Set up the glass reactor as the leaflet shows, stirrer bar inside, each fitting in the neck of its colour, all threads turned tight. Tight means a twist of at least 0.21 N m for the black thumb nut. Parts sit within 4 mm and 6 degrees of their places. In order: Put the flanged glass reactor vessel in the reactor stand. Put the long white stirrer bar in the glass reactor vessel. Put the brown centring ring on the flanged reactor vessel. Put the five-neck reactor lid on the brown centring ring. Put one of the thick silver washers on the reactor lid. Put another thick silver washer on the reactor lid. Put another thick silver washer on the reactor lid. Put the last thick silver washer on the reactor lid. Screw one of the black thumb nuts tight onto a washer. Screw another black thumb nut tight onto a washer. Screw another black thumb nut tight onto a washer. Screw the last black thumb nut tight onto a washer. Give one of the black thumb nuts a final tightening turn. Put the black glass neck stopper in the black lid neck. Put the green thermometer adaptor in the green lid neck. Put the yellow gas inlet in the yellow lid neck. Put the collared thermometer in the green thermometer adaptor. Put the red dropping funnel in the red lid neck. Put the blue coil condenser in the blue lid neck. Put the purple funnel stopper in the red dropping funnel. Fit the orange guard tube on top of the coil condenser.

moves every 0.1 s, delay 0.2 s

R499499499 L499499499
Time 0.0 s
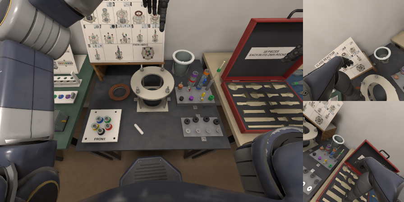C558 R608563315500600500492500600096t515488623i521606624m504606625r487607622l472604602e624572243 L506547359500600500508500400096t515512623i521394624m504394625r487393622l472396602e442532311

hold
Ri501500500r500489501l500498501
Ri502500500m501500500r500458494l502476507
Rm502500500r502436467l506446496
Rm502500500r503449447l507439468
Ri501500500r502476456l504462454
Rl502488463
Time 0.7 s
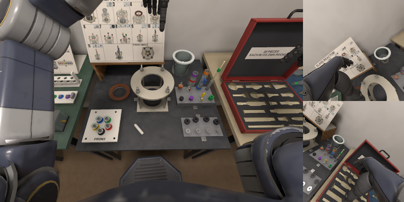C558 R608563315500600500492500600096t515488623i523605624m505606625r488563614l474578609e624572243 L506547359500600500508500400096t515512623i521394624m504394625r487393622l472396602e442532311

Rl500500483
Rt500501500i500499500m500499500r500501495l501500494 Lt500499500i500501500m500501500r500501500
R496501503t500509501i500488501m500491500 L494502496500501500500t500491501i500509501m500509500r500509500l500507504
R491503510t500511501i500485501m500488500 L487505491500503500500t500489501i500513501m500512500r500512500l500509505
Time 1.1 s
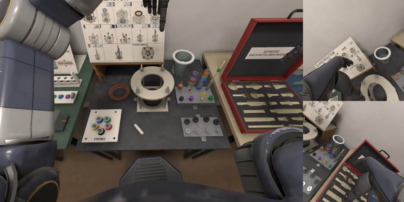C558 R608563315500600500492500600096t515488623i524605624m506606625r490539570l479539562e624572243 L506547359500600500508500400096t515512623i521394624m504394625r487393622l472396602e442532311

R483507522499501500500t500515501i500487500m500488500 L474510485500507500500t500485501i500514501m500512500r500512500l501509504
R475511536497502499500t500512500i500489500m500488500 L459515478500511500500t500487500i500512500m500512500r500512500l501510504
R468515545496503499500t500513500i500488500m500488500e500490538 L449519472500515499500t500487500i500511500m500512500r500512500l500508503e438526490
R466517549496504500500t500513500i500487500m500488500e497489542 L445521470500519499500t500487500i500511500m500512500r500512500l500513502e432525479
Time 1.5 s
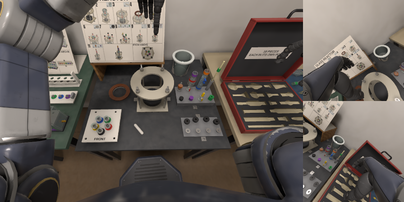C558 R604565320499600499493501600079t515499624i524591625m506595625r490540566l479539559e624572248 L500550356499600500503500400079t515501624i521407625m504405625r488405622l472404607e433535311

R466518550496504500500t500513500i500488500m500488500e493490547 L445522468499522500500t500488500i500512500m500512500r500512500l500513500e431524468
R466519551496504499500t500511500i500488500m500488500e488491551 L446522467499523500500t500495500i500506500r500508500l500507499
R466520551496504499500t500509500i500488500m500488500e484491551 L446522467499523500500t500490498i500505499m500503499r500506500l500504499
R466521551496505500500t500509500i500489500m500488500e480492549 L445522468499524500500t500499500i500503500m500503500l500503500
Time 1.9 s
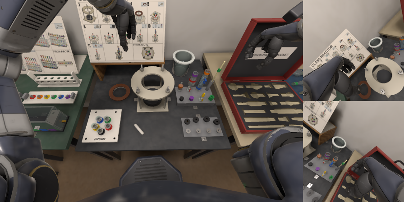C558 R591573342500600492498508600048t515515624i524576625m506580625r490540566l479539559e623567266 L477559343500600501475501403049t515485624i521422626m504420625r488420622l473419610e404546301

R467521551496505500500t500510500i500495500m500489500e474493550 L445522469500524500500t500498500m500504500r500503500
R467521550495504500500t500506500i500497500m500495500e469495549 L445522468500524500500t501491499i500506499m500504500
R467523549495504500500t500504500m500497500e465497546 L445523468499523501500t502473492i500515496m500508498l500501500e477535444
R468524550496505500500t500503499i500497499m500498499e460497543 L445522468499522501500t500494499i500504499m500502499e480522439
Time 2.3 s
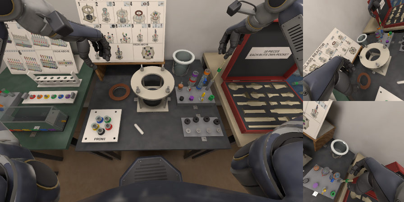C558 R576582365499599484504516599023t515526625i524563626m506565626r490540566l479539559e614563289 L453569329501600501443501418039t515480624i521427625m504426625r488426622l473424609e384567282

R469526549496505500500t501513496i499492498m500492497r500500498l500501498e455498541 L449520470499519500500t499509502i500495501m500499500e484511440
R469529548496504501500t500504499i500498499m500498499r500500499l500501500e450500538 L456518474499514500500m500497501e489505447
R472529544497503501500t501510497i499496499m500496498r500500498l500500499 L466513481499510500500m500498501e493499460
R477529538498503500500t499494502i501505501m500504502r500500501l500500501 L479508487499506500500e497498477
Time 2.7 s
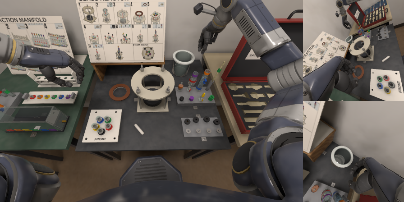C558 R561593387498597475510525596012t515533623i523559625m506560624r490540566l479539559e596561309 L430579316500600501420501440022t516469622i521433624m504430624r488427622l472425609e375579256

R483528529499503500500 L490504493e499500490
R489526520499502500500 L497501497500501500500
R495520511t500497501
R498512504
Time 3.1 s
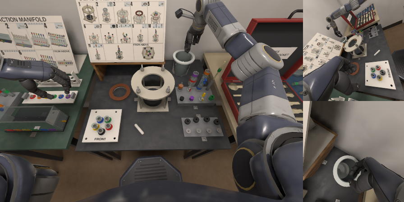C558 R550608405495595470515531594013t515533624i524561625m506561625r490540566l478539559e570562321 L419583310501600500414501449035t515478624i521428625m504428625r488427622l472425609e374580243

R500507500
hold
R502501499
hold
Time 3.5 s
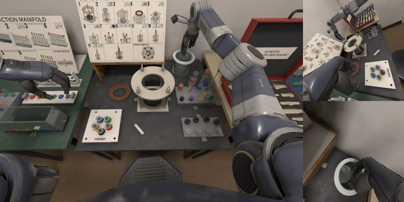C558 R548613407495595470515531594015t515532624i524562625m506562625r490540566l478539559e568563322 L419583310501600500414501449035t515478624i521428625m504428625r488427622l472425609e374580243

hold
hold
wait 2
R501499497 L501499498
hold
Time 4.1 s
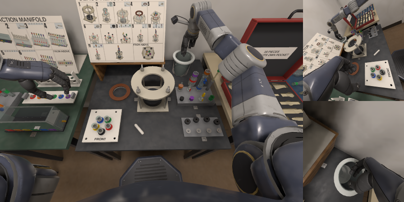C558 R549613407495595470515530594015t515532624i524562625m506562625r490540566l478539559e568563322 L419583310501600500414501449035t515478624i521428625m504428625r488427622l472425609e374580243

hold
hold
R500506498
R500514498499500500500
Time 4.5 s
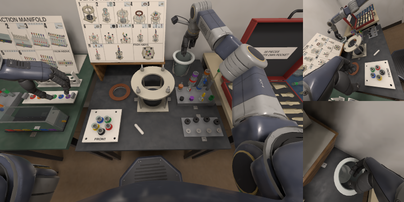C558 R549613407495595470515530594015t515532624i524562625m506562625r490540566l478539559e568563322 L419583310501600500414501449035t515478624i521428625m504428625r488427622l472425609e374580243

R501521499
R500526499
R501528498
R501526499
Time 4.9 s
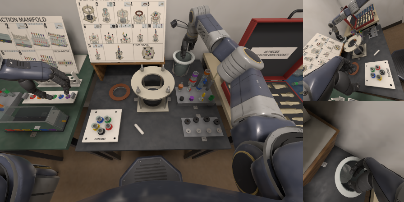C558 R549619407495595469515532594015t515532624i524562625m506562625r490540566l478539559e567566322 L419583310501600500414501449035t515478624i521428625m504428625r488427622l472425609e374580243

R501520499
R500513498t500496500i500504500m500504500
R500506498t500488500i500512500m500513500
R501501497t500480500i500520500m500520500
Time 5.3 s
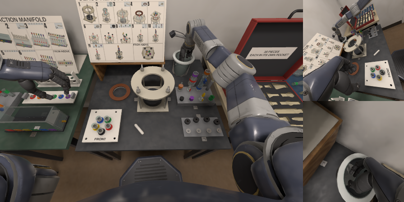C558 R549630407495595469515532594015t515532624i524562625m506562625r490540566l479539559e566571321 L419583310501600500414501449035t515478624i521428625m504428625r488427622l472425609e374580243

R501500496t500475500i500525500m500525500l501499501
Rt500469499i499523500m500527500
R501499497t501463498i499516500m500532499
R501500497t501457496i500511500m500535496
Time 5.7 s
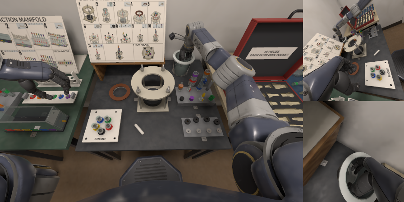C558 R548632406495595469515531594038t515524624i524582625m506573626r490540566l479539559e567572321 L419583310501600500414501449035t515478624i521428625m504428625r488427622l472425609e374580243

R501500497t502452493i500509499m500538493
Rt503449491i500506499m499540490
R502501498t505444489i500501500m499542489
R501501498t506439486i500498500m498541488
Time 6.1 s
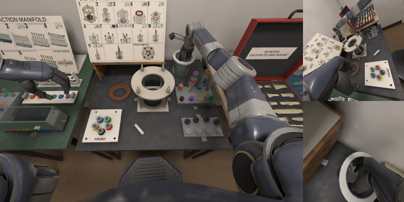C558 R548631405495595468515532593050t513526626i524601625m507581628r490540566l479539560e568573321 L419583310501600500414501449035t515478624i521428625m504428625r488427622l472425609e374580243

R501501498501500500500t506438485
Rt507437485
Rt508437485m497541489
R501499498t510437485m497541489
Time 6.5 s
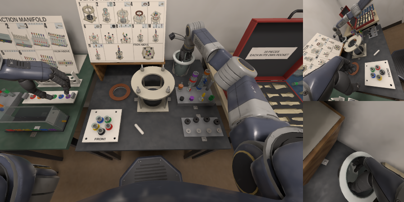C558 R548631405495595468515532593050t514526626i523599625m507581628r490540566l479539560e568573321 L419583310501600500414501449035t515478624i521428625m504428625r488427622l472425609e374580243

R501493498
R500484498t510436484m497540488
R499467498t510436484e505483502
R497454496501499500500m497540488
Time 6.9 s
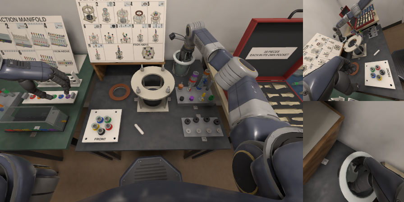C558 R548631404495595468515532593049t515526626i523599625m506582628r490540566l479539560e569573320 L419583310501600500414501449035t515478624i521428625m504428625r488427622l472425609e374580243

R493447491501498499500l500501500
R489445485500498499500t511436483
R485446480500497499500m496541489
R480448475500497500500t511436483e506477499 Le500500502
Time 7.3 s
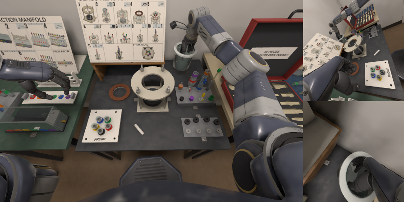C558 R546611402496595469514532594049t516526626i523599625m506580627r490540566l479539560e574563320 L419583309501600500414501449035t515478624i521428625m504428625r488427622l472425609e374580243

R477450470499497499500m497541489
R474453466499497499500t510435482m497542489
R470458463499497499500
R468463460499497499500t509435482
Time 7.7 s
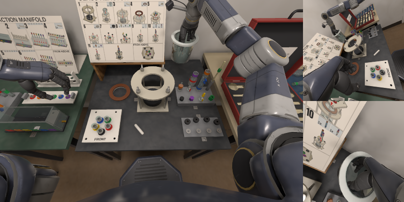C558 R538592392499595468511532594048t516527627i523599625m506580627r490540566l479539560e576556319 L419583309501600500414501449035t515478624i521428625m504428625r488427622l472425609e374580243

R466467458499497500500t508435482m497542489e495484500
R465471456499496500500t507435482e495480499
R464478455500496499500e495472497
R464485455500497499500t506435483e493474497
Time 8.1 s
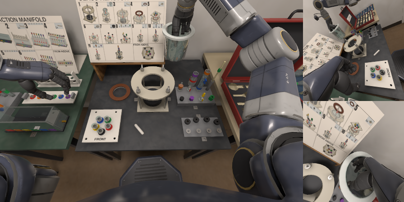C558 R525576375501594467507533594049t516526627i523599625m506580628r490540566l479539560e576550319 L419583310501600500414501449035t515478624i521428625m504428625r488427622l472425609e374580243

R467494457499498499500e489485500
R470502462499498500500t506435483e490487500
R475511469499498500500e491493501
R481517476e493503503
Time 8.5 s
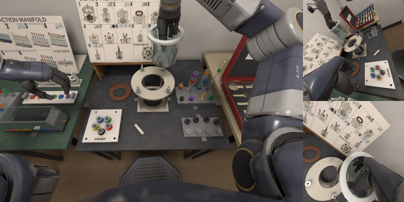C558 R508571354505594467503533594049t515527627i523599625m506581628r490540566l479539560e573539318 L419583310501600500414501449035t515478624i521428625m504428625r488427622l472425609e374580243

R488521483500499500500t507435483e496510504
R494521490t508435483e499511503
R498516495e500508502
R500508498t508435483
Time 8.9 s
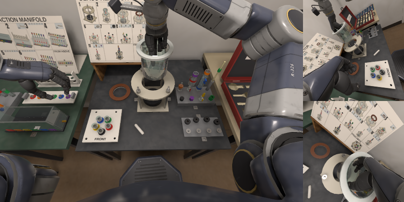C558 R500580345506594466501534594049t515527627i523599625m506581628r490540566l479539560e572542319 L419583310501600500414501449035t515478624i521428625m504428625r488427622l472425609e374580243

R501502499t509435483
R501500499
Rt509435483
Rt508435483
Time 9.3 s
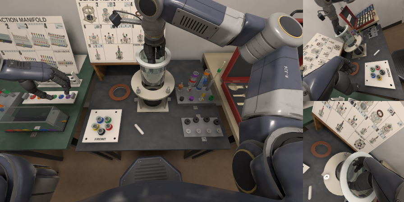C558 R499584344506594466501534594049t516527627i523599625m506581628r490540566l479539560e572544319 L419583310501600500414501449035t515478624i521428625m504428625r488427622l472425609e374580243

Rt507435483
Rt507435483
Rm497540489
Rt509435483
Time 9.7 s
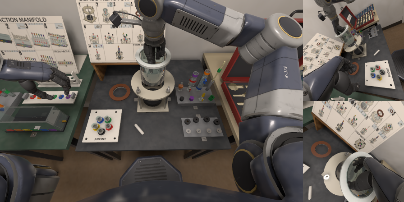C558 R499584344506594466501534594049t517527627i523599625m506581628r490540566l479539560e572544320 L419583310501600500414501449035t515478624i521428625m504428625r488427622l472425609e374580243

Rt507435483
Rt507435483
hold
Rt506435483
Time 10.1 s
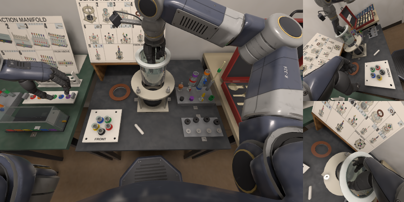C558 R499584344506594466501534594049t516527627i523599625m506581628r490540566l479539560e572544320 L419583310501600500414501449035t515478624i521428625m504428625r488427622l472425609e374580243

Rt506435483
Rt505436483m498540489
Rt504436483
Rt503436483
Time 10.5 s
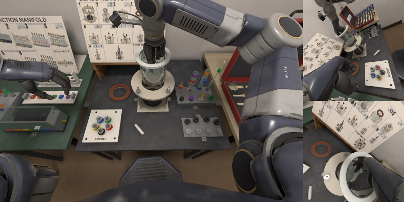C558 R499584344506594466501534594049t515526627i523599625m506581628r490540566l479539560e572544320 L419583310501600500414501449035t515478624i521428625m504428625r488427622l472425609e374580243

hold
hold
hold
Rt508436483
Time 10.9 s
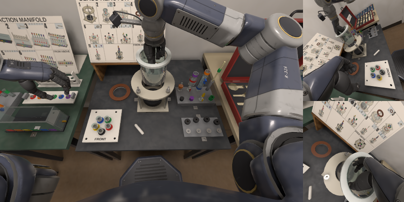C558 R499584344506594466501534594049t512526627i523599625m506581628r490540566l479539560e572544320 L419583310501600500414501449035t515478624i521428625m504428625r488427622l472425609e374580243

Ri501501500
Rt509436483
hold
Rt510436483
hold
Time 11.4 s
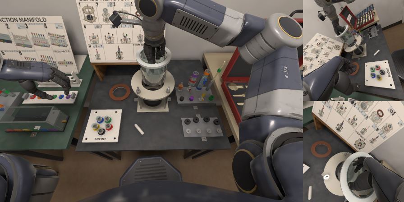C558 R499584344506594466501534594049t512526627i524599625m506581628r490540566l479539560e572544320 L419583310501600500414501449035t515478624i521428625m504428625r488427622l472425609e374580243

R501502500500500501500m499541489
R500507500500500502500
R500510500
R500511499501499501500
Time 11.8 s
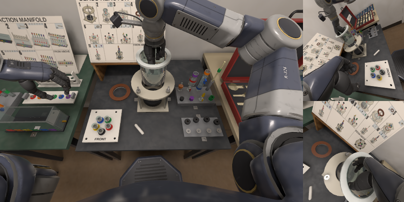C558 R499586345504594466501534594049t513526627i524600625m506581628r490540566l479539560e572545320 L419583310501600500414501449035t515478624i521428625m504428625r488427622l472425609e374580243

R500511499i499500500m498541489
R501512499
R501521499
R501532499t508436483e502515501
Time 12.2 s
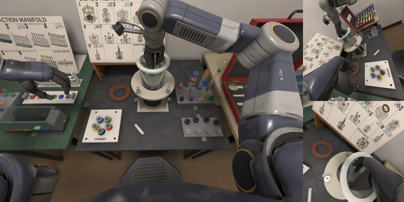C558 R499593345504594466499534594049t513526627i524600625m506581628r490540566l479539560e573549320 L419583310501600500414501449035t515478624i521428625m504428625r488427622l472425609e374580243

R501539499e504516500
R501541499
R501536499t507436483m497540489
R501528500
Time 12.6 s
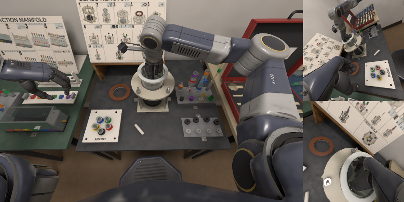C558 R499608345504594466499534594049t514526627i523600625m506582628r490540566l479539560e574555320 L419583310501600500414501449035t515478624i521428625m504428625r488427622l472425609e374580243

R501519500
R501511499t508435483
R501504499t509435483
hold
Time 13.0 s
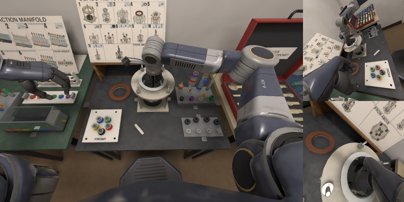C558 R499620345504594466499534594049t514527627i523600625m506582628r490540566l479539560e575563320 L419583310501600500414501449035t515478624i521428625m504428625r488427622l472425609e374580243

Rm498539489
Rt510435483
hold
Rt508450492i500498500m499527494
Rt502495499i500489500m500491498
Rt501501498i500488500m500486498
R501498499t500502498i500488500m500486499
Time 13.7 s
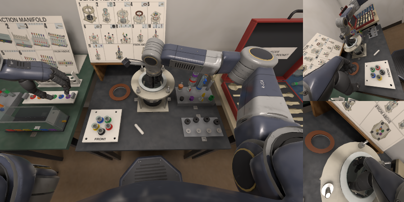C558 R499620345504594466499534594047t514527627i523598625m506580627r490540566l479539560e575563320 L419583310501600500414501449035t515478624i521428625m504428625r488427622l472425609e374580243

Ri501489500m500494500
Ri500488500m500496500
Rt500501500i500488500
Ri500488500
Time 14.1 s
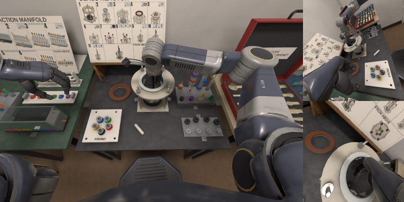C558 R499620345504594466499534594031t515529625i524582625m506567626r490540566l479539560e575563320 L419583310501600500414501449035t515478624i521428625m504428625r488427622l472425609e374580243

Rt500501499i500491500m500499499
Rt502518494i499493498m500491496r500500498l500500498
Rt500500499i500496500m501500500r500499500l500499500
Rt501507498i500495499m500497499r500500499l500500499
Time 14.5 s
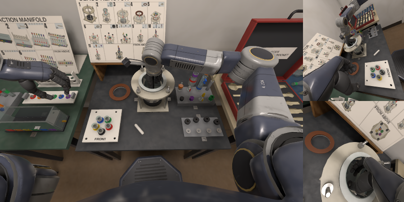C558 R499620345504594466500534594021t515530624i524568625m506564625r490540566l479539560e575563320 L419583310501600500414501449035t515478624i521428625m504428625r488427622l472425609e374580243

R500499500t499491503i501502501m500505502r500500501l500500501
Ri500500501
R500500500i500500501m500503501
R501500501
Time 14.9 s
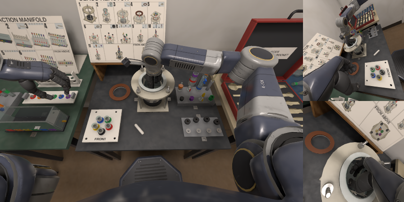C558 R499620345504594466499534594017t515532624i524566625m506564625r490540566l479539559e575563320 L419583310501600500414501449035t515478624i521428625m504428625r488427622l472425609e374580243

hold
R501499500t500499500
R500499500
Re498497501
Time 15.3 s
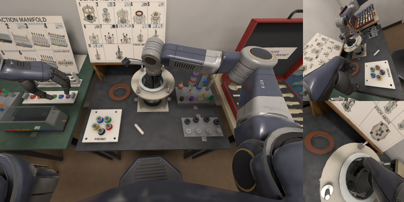C558 R499620346504594466499534594019t515530625i523564626m506564625r490540566l478539560e574563320 L419583310501600500414501449035t515478624i521428625m504428625r488427622l472425609e374580243

hold
hold
hold
hold
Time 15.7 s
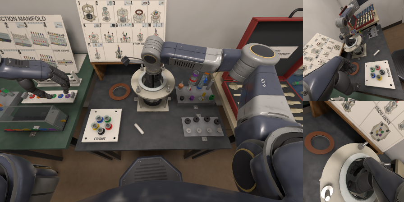C558 R499619346504594466500534594020t515529624i523564626m506564625r490540566l478539560e574561320 L419582310501600500414501449035t515478624i521428625m504428625r488427622l472425609e374579244

Lt500502500i500497501m500501499
Lt500511502i499487503m500513492r500509496l501503500
Lt500522501i496477501m501522477r501526481l503518494
Lt500529499i495474498m502526460r502533460l506533478
Lt500524497i495479496m501515461r502522454l505531460
Lm501506478r501507465l502518460
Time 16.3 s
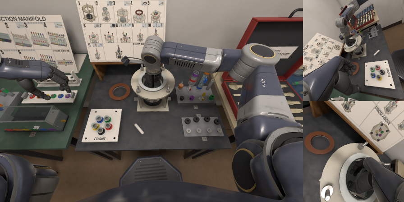C558 R499619346504594466500534594020t515529624i523564626m506564625r490540566l478539560e574561320 L419582310501600500414501449050t515493626i519411627m505446609r488446610l475437606e374579244

Lm501502492l501504476
Lm500500495
Lt500499500i500502500r500500498l501499495
R501500500499501501500 L507501501t500490502i500510502m500499497
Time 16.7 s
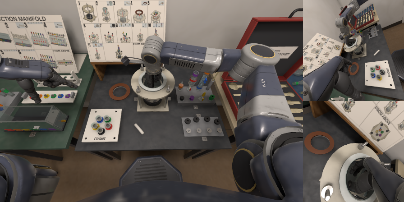C558 R499619346504594466500534594020t515529624i523564626m506564625r490540566l478539560e574561320 L419582310501600500414501449071t515512623i515394624m506457578r490460567l478462563e374579244

R501501501 L515504503t500486501i500512501
R501496501 L529510506t500485501i500515501
R501488500 L544516508t500489500i500513500e504503518
R501480500 L554522506t500489500i500513500e505503520
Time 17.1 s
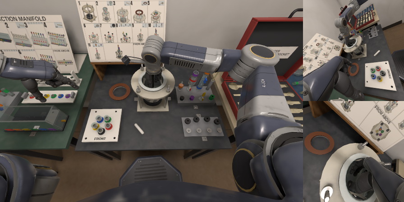C558 R499619346503594465500535594020t515529624i523564626m506564625r490540566l478539560e574562321 L422583311501600500414501449059t515504625i515403625m506456574r490460566l479461560e374579245

R502474499 L558525501t500488500i500512500e507508523
R502471499 L558528495503499502500t500489500i500512500
R502471499500499500500t500499500i500502500m500501500 L557531491507497505500t500490500i500511500
R506473496501497500500t500492500i500508500m500508500 L551531488512496507500t500491500i500505500e508502524
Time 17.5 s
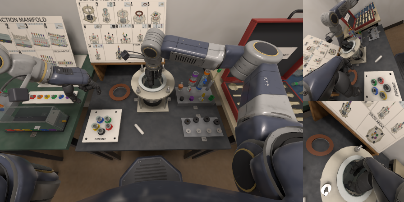C558 R499611346503594466500534594020t515529624i523564626m506564625r490540566l478539560e574557320 L447595313500600500414500449033t515487625i515422625m506456574r490460566l479461559e377583257

R512477493502495500500 L543528485515496509500t500499500e503485527
R517480492502494501500 L538526484516496510500t501489498i501514497m500500499r500499499l500500499e509479541
R523482490502492501500 L534526484516496510500t500499500i500502500m500500501r500499500l500499500e526492555
R528484487503489501500 L530527484516496511500t501483496i502515496m500500498r500500499l500500499e545509563
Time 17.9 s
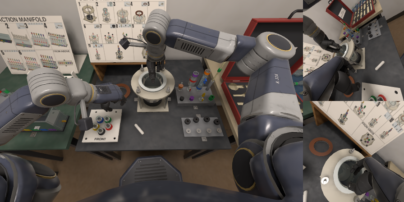C558 R502600345504595468495532594033t515523625i523571626m506571625r490540566l478539560e579552318 L467609308486598517417498444022t515479625i515429625m506456574r490460566l479461559e381579272

R531485485504488501500 L528528485516496511500t500502500i500494501m500500501r500500501l500500501e563529558
R539485482504485501500 L528531484517495511500t500503501i499495501e576540548
R549485477505481502500 L526538482517494512500m500500501
R555487473506478504500 L520538484515496512500t500503501
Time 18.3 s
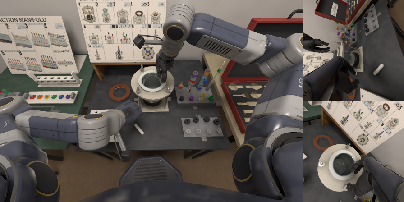C558 R515593339508596474478527594036t515522624i524572626m506572625r490540566l478539560e595552309 L480621303470587538421499439009t515470623i516437624m506456574r490460565l478461559e407590296

R557489473507476505500e552530436 L512534488511497510500
R557491473506476505500e542535430 L505525493507498506500
R556492473505476505500 L501515497504499503500
R556494474505477505500 L499508500
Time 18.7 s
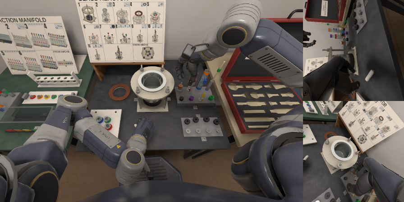C558 R539588329509599488446515583036t515522624i523572626m506572625r490540566l478539560e617565281 L486637297455573552425500434017t515476625i515431625m506456574r490460566l478461560e429600301

R557495475504478505500 L499504500
R553496477502481505500
R546497479501485504500e498518468
R534498484501490503500e498509480
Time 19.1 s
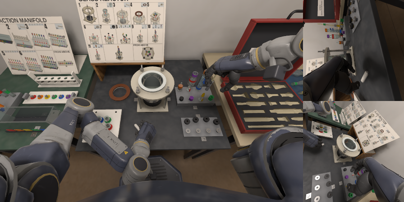C558 R562585319504600497423505563036t515522624i523572626m506572625r490540566l478539560e622579260 L487640298453571553425500434017t515476625i515431625m506456574r490460566l478461560e430601301

R521499490500494501500e499504490
R510500495499497500500
hold
hold
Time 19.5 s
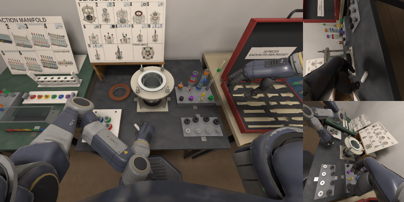C558 R577584312500600501413499550036t515522624i523572626m506572625r490540566l478539560e620585250 L487639298453571553425500434017t515476625i515431625m506456574r490460566l478461560e429601301

hold
hold
L499500499
R498499500 L498500499
hold
